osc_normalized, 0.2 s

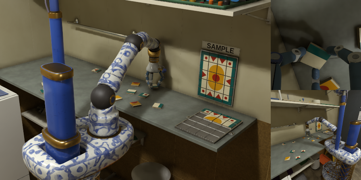R 615 224 28, -1 -1 -100, -84 54 0, 52, tips 0 -31 146, 29 16 146, -32 18 146. Base. Camera -815 -1154 838, 63 67 -39, 73 -68 1

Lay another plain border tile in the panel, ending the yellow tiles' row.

[-0.023, -0.106, 0.099, -0.011, -0.008, -0.161, 0.48, 0.000, 0.000, 0.000, 0.000, 0.000, 0.000, 0.000, 0.000, 0.000, 0.000, 0.000, 0.000]
